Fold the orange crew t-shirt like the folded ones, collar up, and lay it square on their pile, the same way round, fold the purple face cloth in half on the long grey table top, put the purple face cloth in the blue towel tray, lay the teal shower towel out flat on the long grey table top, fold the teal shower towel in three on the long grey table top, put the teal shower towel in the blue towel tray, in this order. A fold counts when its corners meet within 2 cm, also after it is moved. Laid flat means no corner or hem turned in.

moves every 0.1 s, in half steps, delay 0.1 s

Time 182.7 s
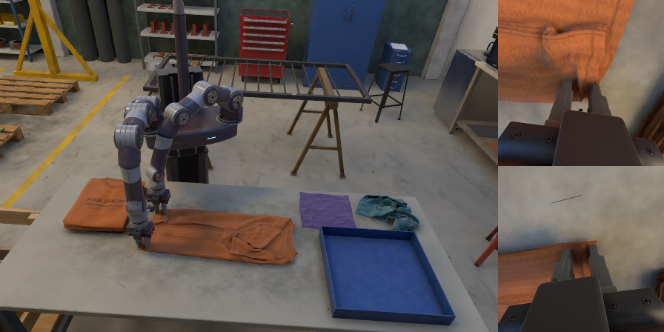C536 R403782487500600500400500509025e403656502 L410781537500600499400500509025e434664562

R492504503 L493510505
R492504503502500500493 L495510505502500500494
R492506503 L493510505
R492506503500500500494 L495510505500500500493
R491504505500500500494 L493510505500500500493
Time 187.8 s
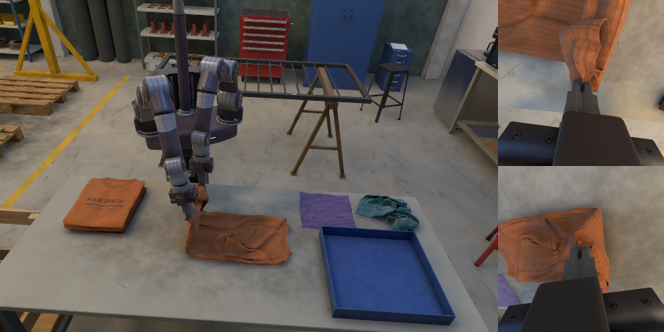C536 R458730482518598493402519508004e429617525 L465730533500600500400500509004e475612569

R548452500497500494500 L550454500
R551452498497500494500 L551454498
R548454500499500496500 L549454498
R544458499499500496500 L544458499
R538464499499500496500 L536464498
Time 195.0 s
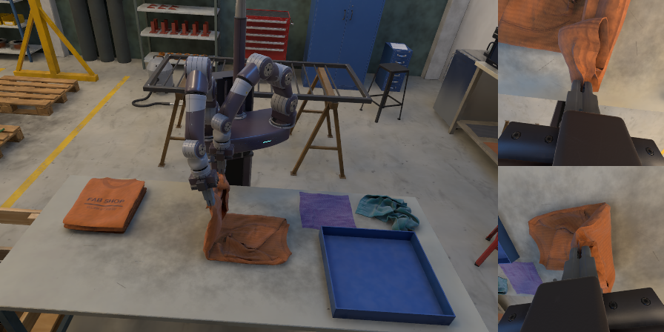C536 R477713481524597491403525508004e464603530 L483713532500600500400500509004e518612573

R491496505 L489498505 B502505500
R494498503 L494498503 B501504500
R496498503 L496498503 B501503500
R496498503 L496498503 B501502500
hold
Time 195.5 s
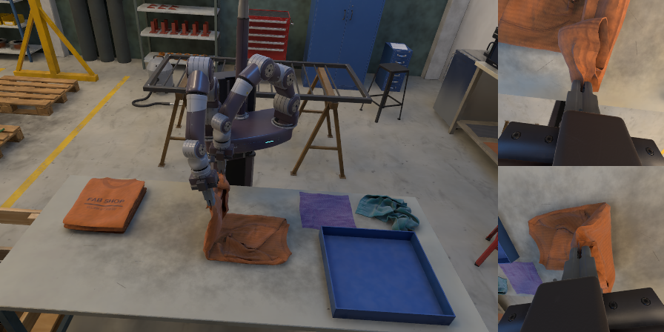C536 R477713481524597491403525508004e465603530 L483713532500600500400500509004e519612573

B500501500
hold
R502496502
hold
hold
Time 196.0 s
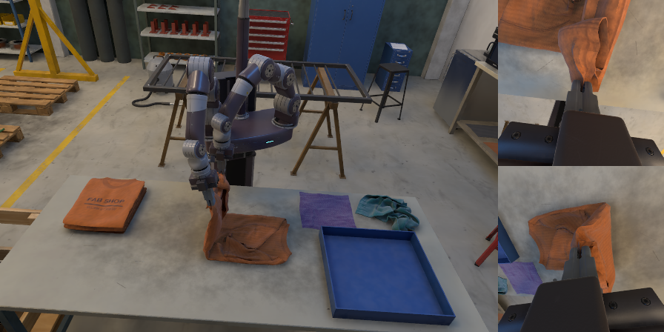C536 R477713481524597491403525508004e465602530 L484713532500600500400500509004e520612573

hold
hold
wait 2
R506502503500502500500 L506502503500502500500
R512508501 L514506502500504500500
R524518499500502502500 L524516499
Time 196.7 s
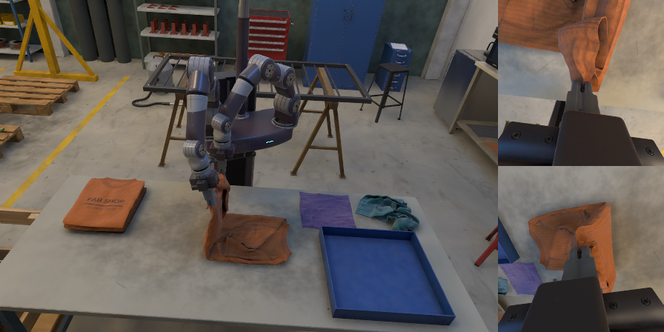C536 R477714481524597491403524509004e466603530 L484713532500600500400500510004e520612573

R536528498501502504500 L534526498
R543536497501502504500 L544536499
R547540498501500504500 L548542500
R548542500501500504500 L548546500
R548542500501500504500 L548546500
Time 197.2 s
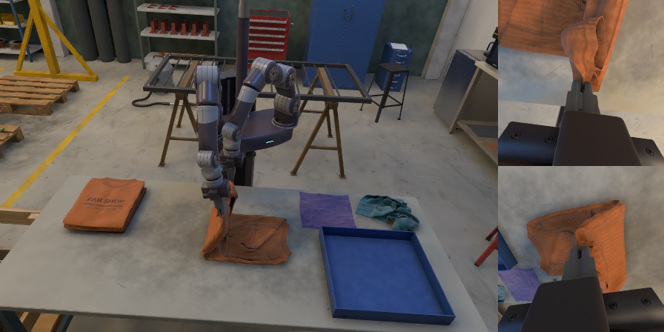C536 R488723480519598492403520510004e472608524 L495723531500600500401500510004e522614570

R548544500500500504500 L548546500
R549542498500500504500 L548544500
R549542498501500504500 L548544500
R549542498501500504500 L548546500
R548542500501500504500 L548546500
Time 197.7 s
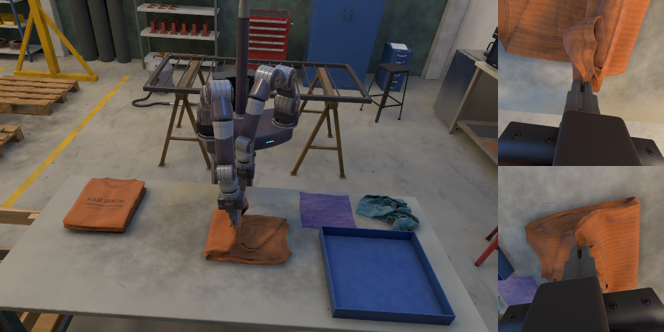C536 R502737479514599494402515510004e485619516 L509737530500600500401500510004e527621562

R548542500501500504500 L548544500
R549542498501500506500 L548544500
R549544498501500506500 L549546498
R548544500501500504500 L549546498
R546542500500500504500 L548544500
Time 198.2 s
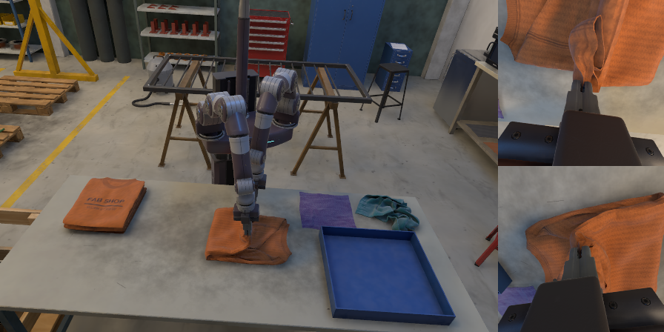C536 R515750478509600497401509511004e496632512 L522750529500600500401500511004e532629555

R542538499500500504500 L542540501
R536532498 L536534500
R526522501500500502500 L526522501
R516512502 L516512502
L506504501
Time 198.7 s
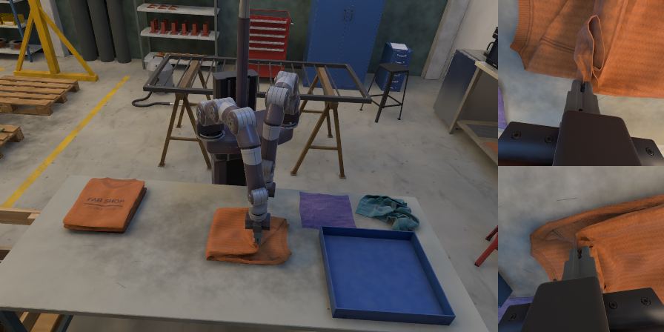C536 R524758477506600497401506510004e503640511 L530759528500600500401500510004e537636551

R502498502500500500500
hold
R500498502
hold
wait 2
R504502502 L506504503
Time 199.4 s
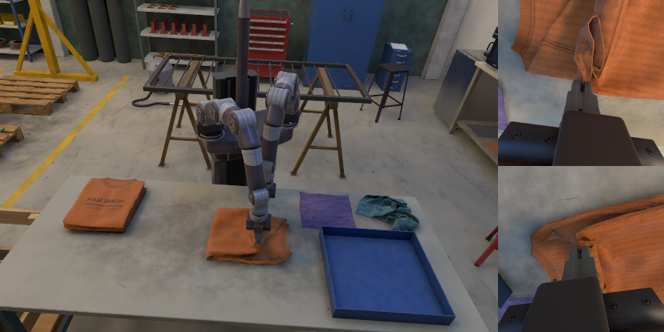C536 R524758477506600497401506510004e503641511 L530759528500600500401500510004e537636551

R510506501502500502500 L510508501
R518514500501500504500 L518516500
R524524501501500504500 L526524499
R532530500501500504500 L534532500
R536534500501500506500 L538536501
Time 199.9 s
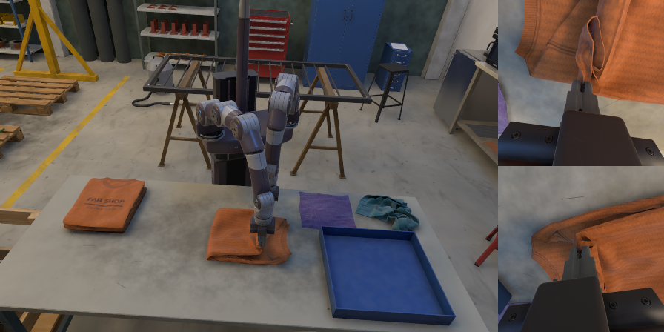C536 R528762477503600499401503511004e506645511 L535764528500600500401500510004e539639549

R536534500 L538536499
R536534498500500502500 L538534501
R532532500 L534532500
R528528499 L528528499
R520518500 L520518498
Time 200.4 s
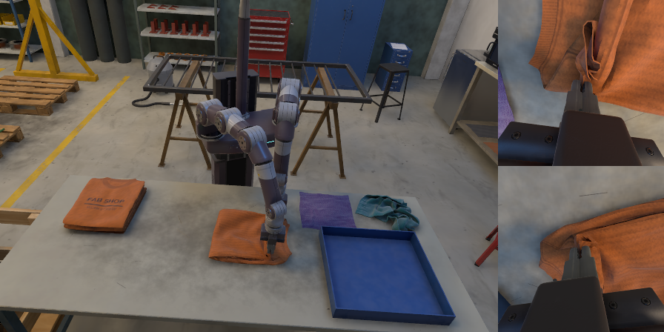C536 R537772476500600500401500511004e513659512 L545773527500600500401500511004e546648545

R512510501 L512510499
L506504503
L502500502
R500498502
hold
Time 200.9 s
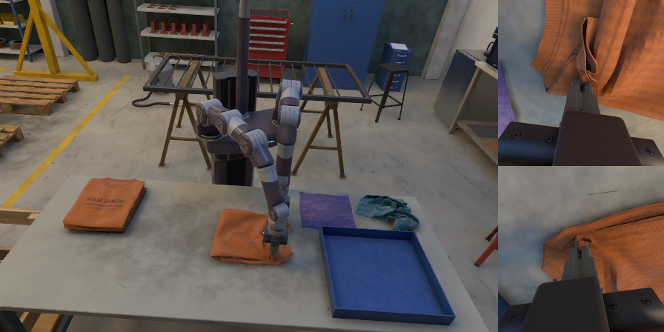C536 R540774476500600500401500511004e514663513 L547776527500600500401500510004e549651544

hold
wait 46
R502500500500500500510 L502500500500500500505
R508500501500500500521 L508500501500500500521
R518502500 L518500500
R526502499500500500512 L526502499500500500512
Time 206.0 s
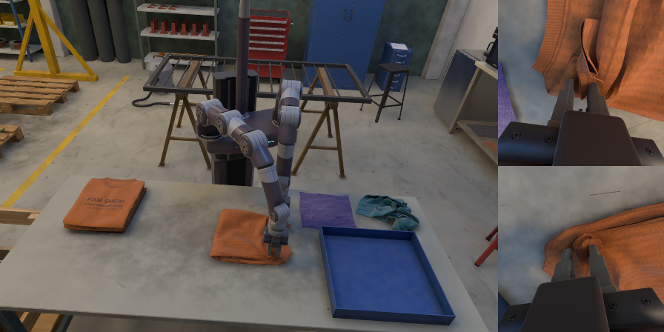C536 R540775476500600500401500511025e514664513 L548776526500600500401500510025e549651544

R534502498 L534502498
R540500499 L540500499
R540498499 L543500497
R540496499500500500505 L541498497500500500505
R538494499 L538494499
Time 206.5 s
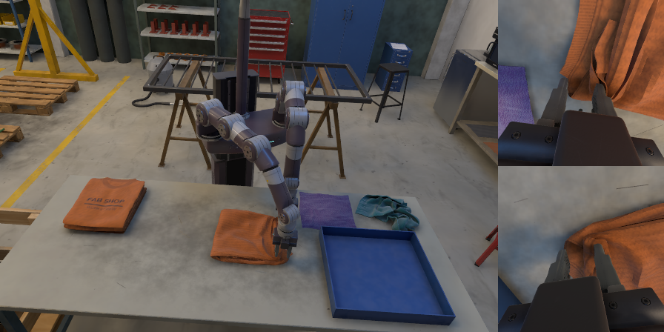C536 R551775474500600500401500511042e518673516 L559776525500600500401500510042e559652543

R536488498500500500503 L536488498500500498504
R526476499 L526478499
R512466501498500498506 L512466499500500500505
R496460503 L496460501
R483460504500500500504 L483462504500500500504
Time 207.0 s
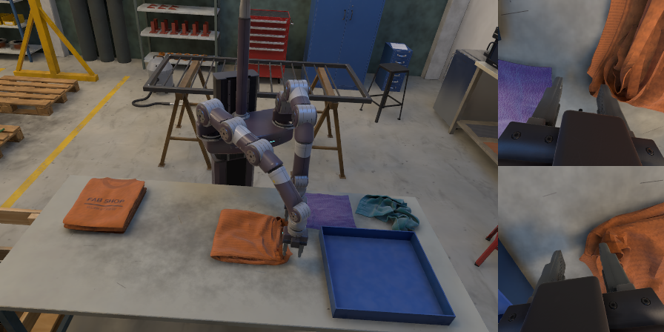C536 R558770474500600500401500511051e520671517 L566771525500600500401500510051e563646545

R477466503 L479466504
R479472504 L480472502
R483480504 L486482502
R490486503 L492488501
L496494501
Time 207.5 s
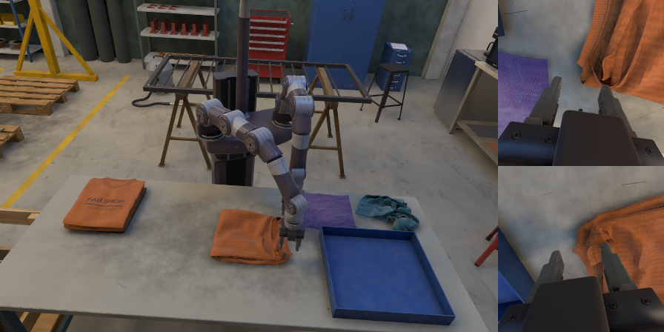C536 R554763474500600500401500511055e519661516 L562764525500600500401500511055e560640547

R498496502
hold
L498498502
hold
hold
R494500503500500500497 L494500501500500500497
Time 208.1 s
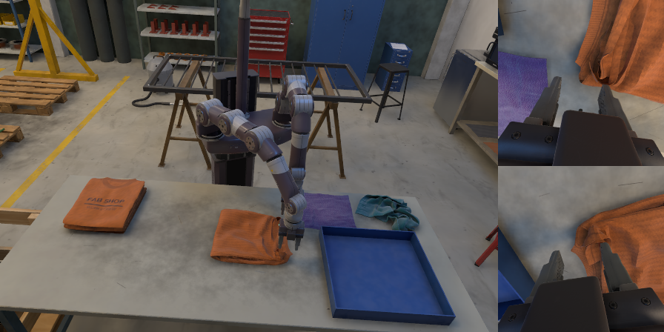C536 R553762474500600500401500511055e519661516 L561764525500600500401500511055e559640547

R487500506500500500488 L486500500500500500489
R476502511 L472502497
R468506516500500500489 L461504493498500500488
R459510519 L450508494
R453514520500500500490 L444512493500500500490
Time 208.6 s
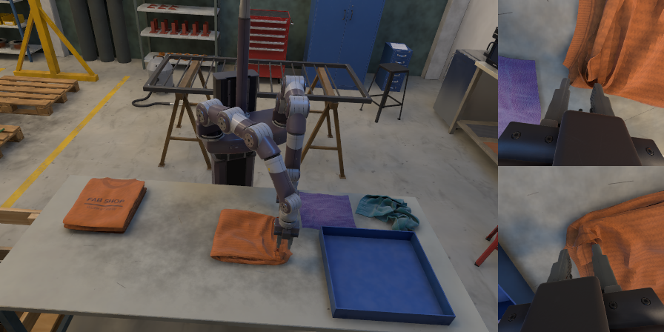C536 R547764477500600500401500511032e517656516 L553765524500600500401500510032e553641546

R451516518 L444516495
R454520516500500500492 L446520497500500500492
R458528513 L450526498
R463534510 L458532499
R479538507 L476536499
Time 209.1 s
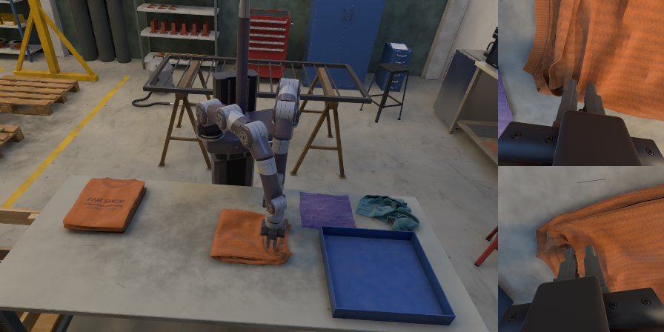C536 R535771481500600500401500511014e513655513 L539772522501600500401501510014e543648544

R496538503 L494534501
R502530502 L504526502
R504516502 L504514500
R502506502 L502506502
hold
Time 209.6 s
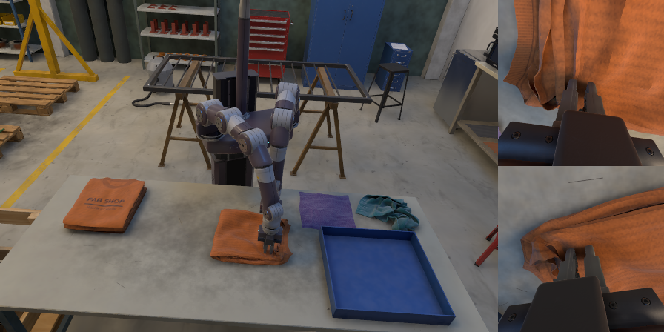C536 R535778481500600500401500511014e513662513 L539778522500600500401500510014e542654543

hold
hold
L500498500
hold
R504498502 L504498502
R510498501 L508500501
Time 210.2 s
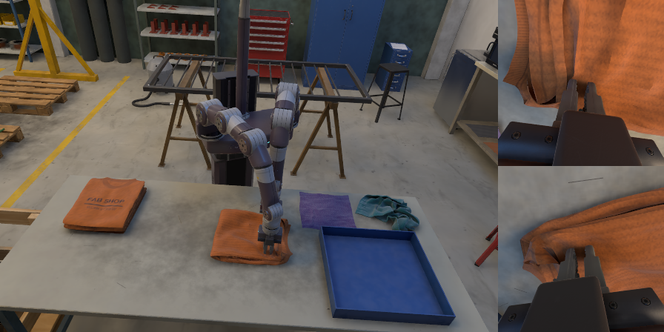C536 R535778481500600500401500511014e513662513 L539778522500600500401500510014e542654543

R518500500 L518500500
R528502501 L528500499
R536502500 L538500499
R540502499 L543500497
R542502499 L545500497
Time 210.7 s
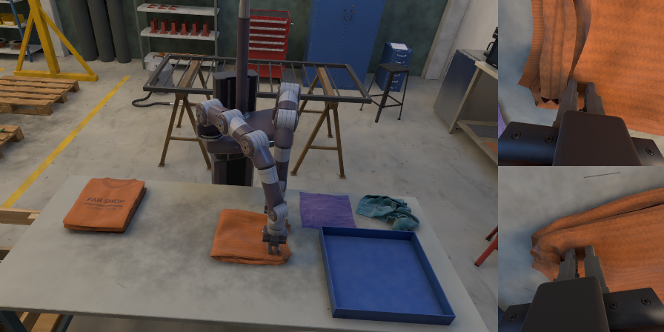C536 R541779481500600500401500511014e516665514 L545778521500600500401500510014e547654542

R542500499 L545502497
R538500501 L545502497
R538500501500500500503 L545500495500500500503
R536498498500500500503 L543496497
R533490494498500498509 L540492501500500498508
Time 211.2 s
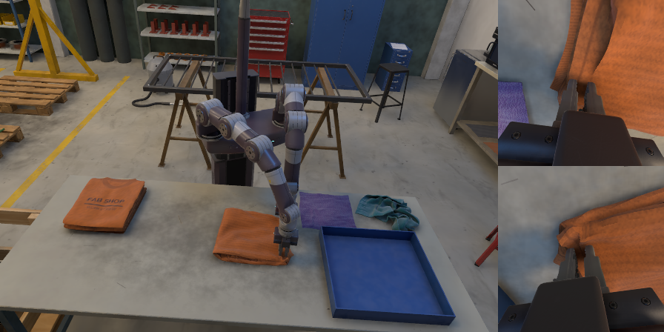C536 R553780480499600500401499511017e521674518 L558779520499600500401499511017e558655542

R521476494 L530480506
R511462493500500500512 L515466510500500500512
R497458494 L498460516
R483458494500500500511 L486462516500500498512
R472462495 L476466515
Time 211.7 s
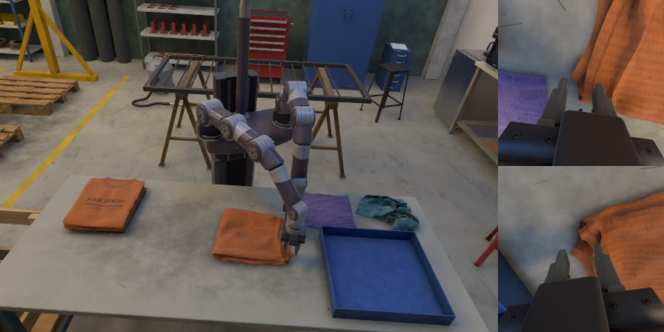C536 R556772478500600500401500511048e521668518 L563772522500600500401500510048e560647544

R468466494500500500509 L470470516500500500508
R468470496 L472474517
R470476496 L474478513500500500503
R478482499 L481484510
R486488500 L487490506
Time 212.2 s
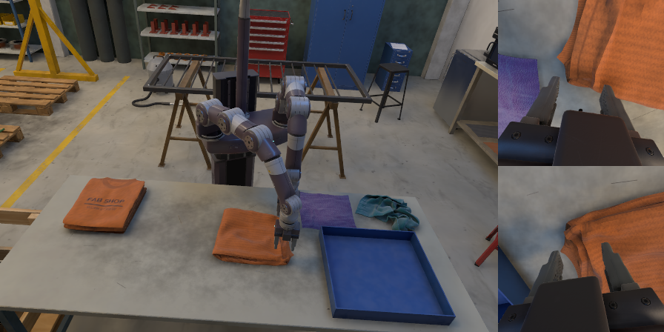C536 R549765476500600500401500511058e518659516 L557765525500600500401500510060e556641546

L493496505
R498498502500500500503
L500498502
hold
hold
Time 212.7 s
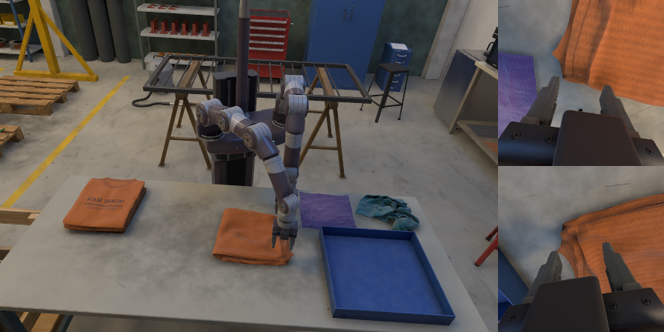C536 R548764476500600500401500511061e517657515 L555764526500600500401500510060e555640547

hold
R498502502 L498502502500502500500
R496508500 L498508500
R492518497500502500500 L498518500
R492526497 L498526500500502500500
R492534497500502500500 L498532498
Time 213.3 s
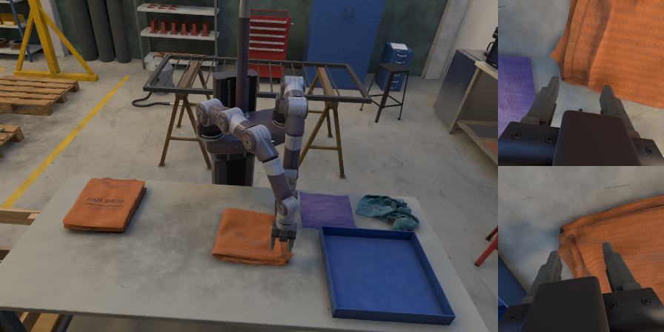C536 R547768475500600500401500512061e516661515 L555768526500600500401500512060e554644545

R494540499500502500500 L498538500
R496542500 L498540500
R498542500 L498538500
R498538500 L498534502
R498532500 L500530502
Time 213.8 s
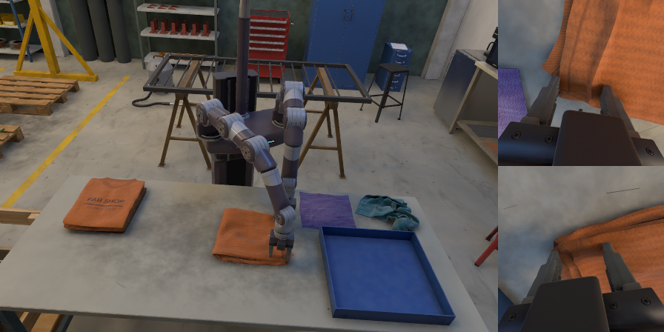C536 R546778474500600500401500512061e516670514 L554778525500600500401500512060e554652543

R500522502 L500520502
R500512502498500500497 L500512502
R500508502500500500509
R500508500500500498500
hold
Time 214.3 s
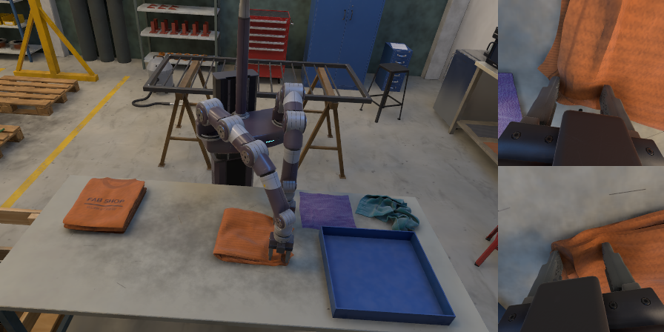C536 R546782474499600500401499513060e516676515 L554781525499600500401499512059e554656542

hold
hold
hold
hold
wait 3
R502506502500500498490 L504510500500500498490
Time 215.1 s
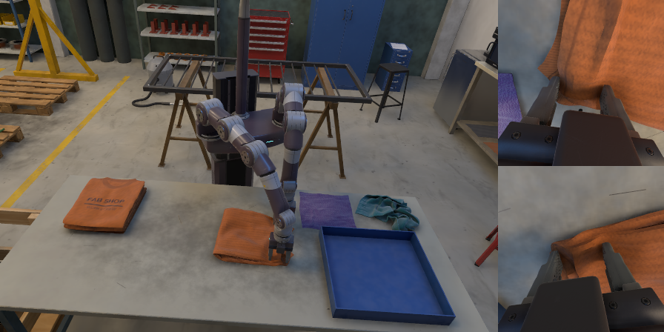C536 R546782474499600500401499513060e516676514 L554781525499600500401499512059e555656542

R506506501500500498490 L506510501500500498490
R508508501500498498490 L510508501500500498494
R508508501500498498490 L512508501500500496490
R510506501 L514510502
R510506501500500498490 L514510502502500498490
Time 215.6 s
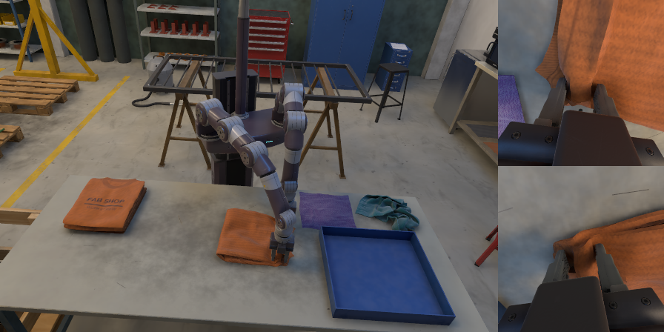C536 R546782474499600500401499513041e516678515 L555781525499600499401499513041e555656542

R510506501500500498490 L512510503502500498490
R510506501500500498494 L512510503500500498493
R510506501 L512510503
R510506503500500500492 L514510504500500498490
R510506503 L514510504502500496491
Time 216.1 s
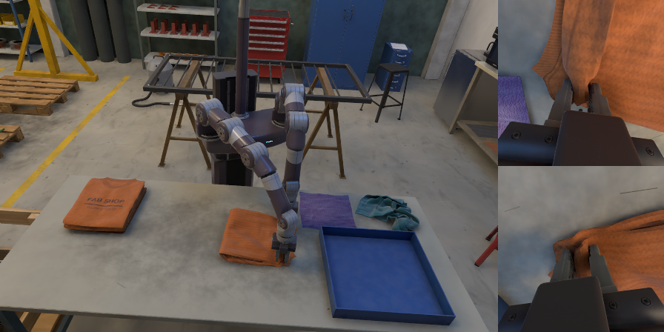C536 R549782474500600500401500513026e517679516 L557781524499600499401499513026e557656542

R508506501500500498493 L512510503502498496490
R508506501 L512510503
R508506501500500500494 L512510503500500498492
R508506501500500500494 L512510503500500498492
R506506503 L510510503502500498495
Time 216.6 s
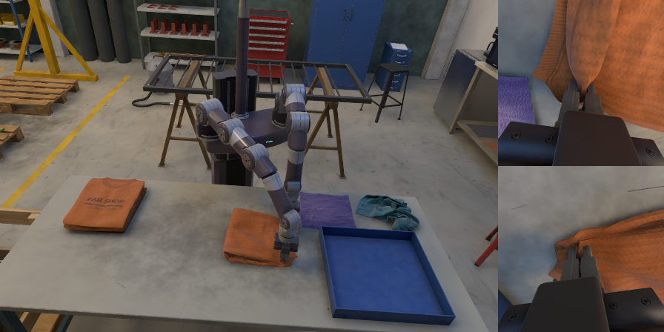C536 R551782473500600499401500513007e517682517 L560781524500600499401500513010e559656542

R504506502 L508510503502500500495
L505510505500498500495
L503510504500498498500
hold
L503510504502500498500
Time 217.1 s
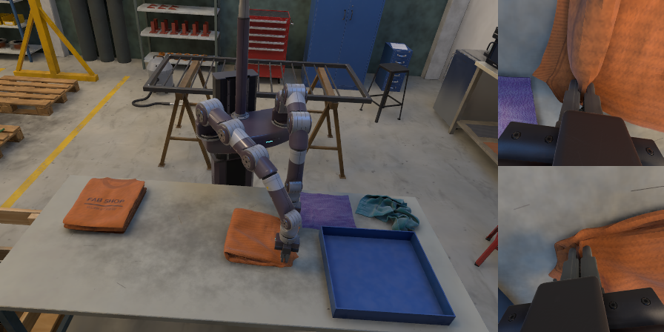C536 R552782473500600499401500513007e517683517 L560781524499600499401499512009e559656542

hold
hold
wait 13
R500500504 L503504504
R500492504 L501496504
R498478504 L500484504
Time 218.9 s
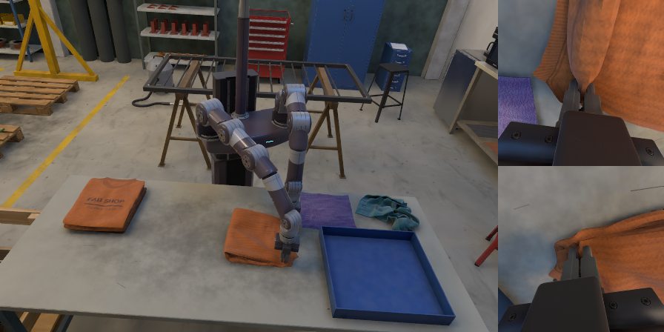C536 R551782473500600499401500513007e517682517 L560780524500600499401500513009e559656542

R494464503 L495470505
R491456505 L491460507
R491456505 L491460505
R491468505 L494470503
R496480503 L496482501
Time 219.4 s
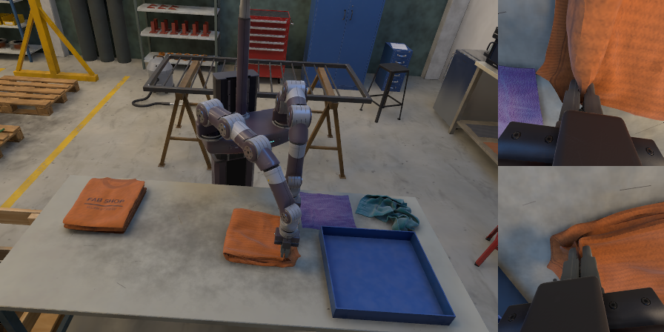C536 R550772474500600499401500513006e518668515 L559772525500600500401500513009e558647544

R498490500
hold
hold
L500498502
hold
hold
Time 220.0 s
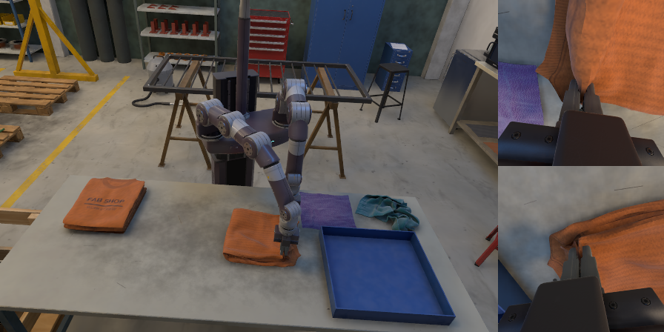C536 R550771474500600500401500513006e517667515 L559771525500600500401500513009e558646544

hold
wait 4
R496498503 L496498501 B501501500
R492498503 L492498501 B501503500
R488498503 L488500503 B502506500
R482498502 L483500504 B504508500
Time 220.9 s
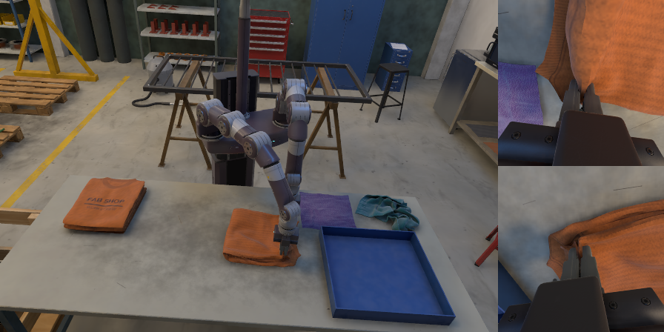C536 R549771474500600500401500513006e518666515 L558771525500600500401500513009e557646544

R477498503 L479498504 B505510500
R475500503 L474498501 B505512500
R473498503 L471498503 B505513500
R469498504 L471498505 B506514500
R469498504 L469498504 B506514500
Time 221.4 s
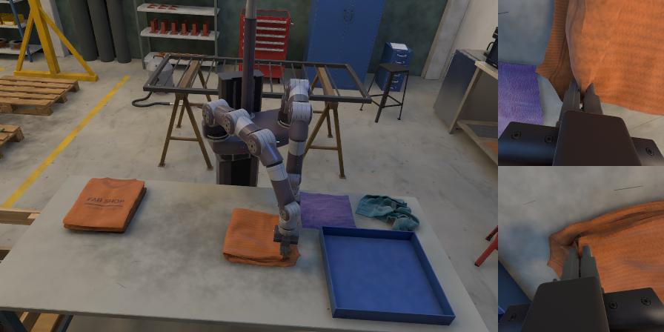C536 R550771474500600500401500513006e521662513 L558771525500600500401500513009e559646544

R471498503 L469500502 B506513500
R472498501 L473500503 B506512500
R473498503 L475498503 B505511500
R480498502 L477498503 B504510500
R481498504 L483498504 B504508500
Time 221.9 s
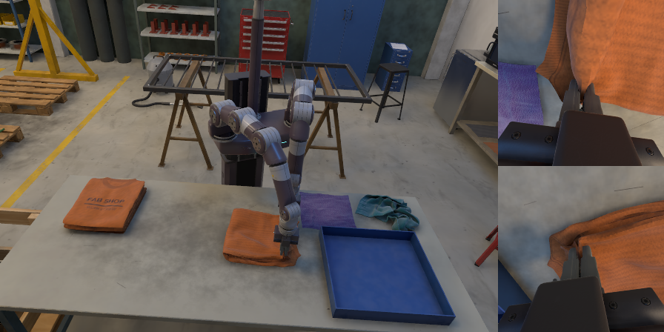C536 R550771474500600500401500513006e526658511 L559771525500600500401500513009e561646544

R486498502 L488498503 B503506500
hold
hold
R498498504 L498498502
hold
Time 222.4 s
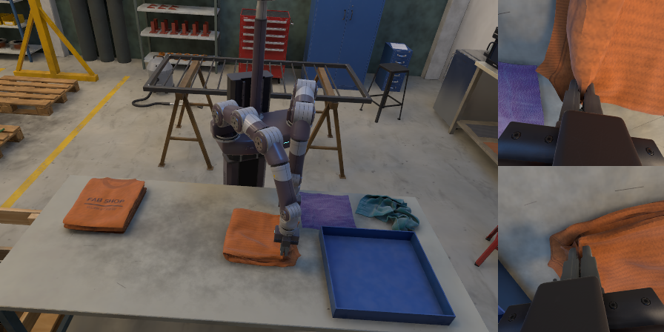C536 R550771474500600500401500513006e527658510 L559771525500600500401500513009e561646544

hold
hold
hold
hold
hold
R500502502 L500502502
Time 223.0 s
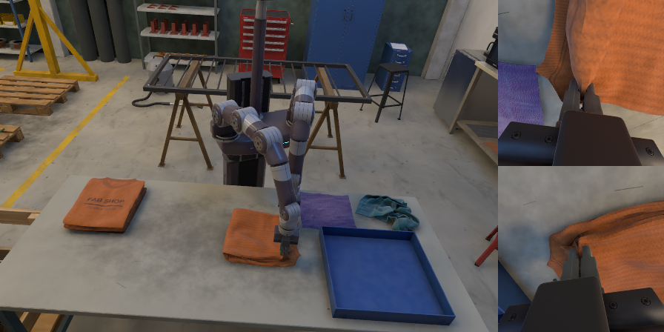C536 R550771474500600500401500513006e527658510 L559771524500600500401500513009e561646544

R498508502 L502508502
R498520502 L504518502
R498528500500500500503 L504524500
R500528500 L504528500
R504520499500500500526 L504526502
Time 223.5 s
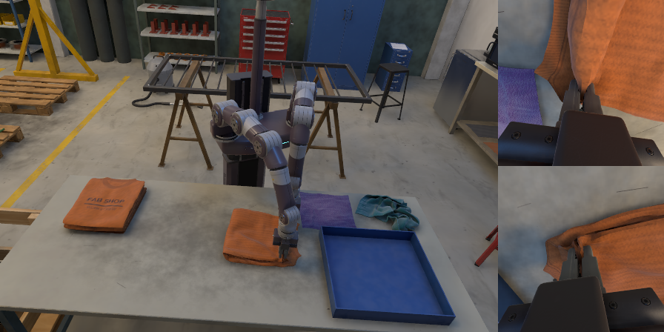C536 R549777473500600500401500513009e527663510 L559776524500600500401500513009e562652543

R510504499 L502514502
R514488500500502502521
R516480500501504506500
R514480500501504510506 L500500502
R510484499501504508500 L500500502
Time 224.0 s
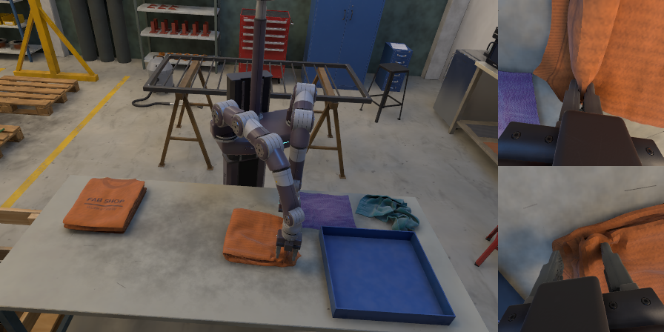C536 R553775473496600501401496515062e530665511 L560778525500600500401500513009e562654542

R506490501499502506500
hold
hold
hold
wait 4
R498502502500502500504
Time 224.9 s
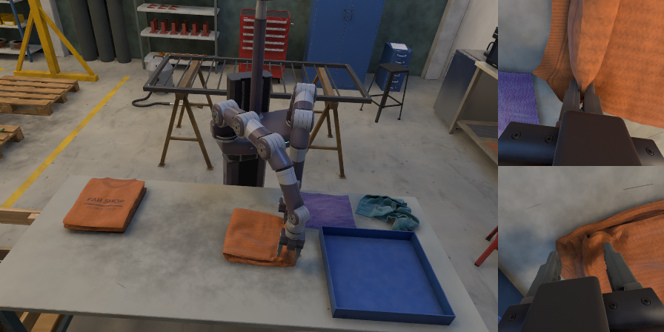C536 R554774473493600501401493516062e531665512 L560778524500600500401500513009e562654542

R496506501502502502506
R494516501
R494528503500500502500
R496532503
R498530504
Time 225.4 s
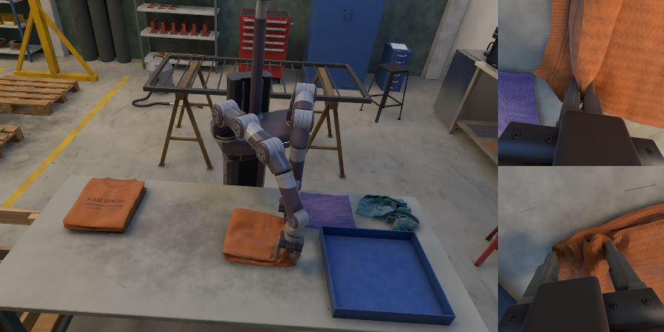C536 R553779473492600502402491516068e530670511 L560778524500600500401500513009e562653542

R500522502
R500514502
R500510502
hold
hold
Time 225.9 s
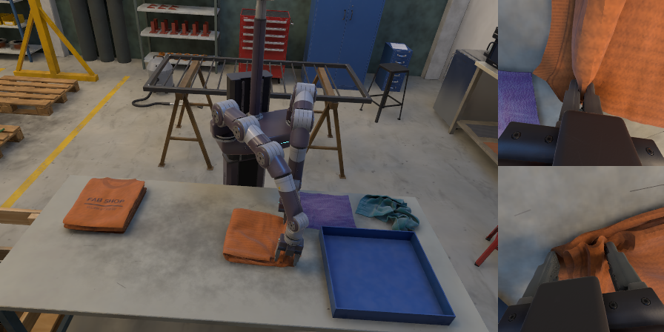C536 R553782472491600501402491516068e530675512 L560778525500600500401500513009e562654542

hold
R496508503500498498490
R493508505500498498490
R489508505500500500490
R490508503500500500490
R489508505500500500490
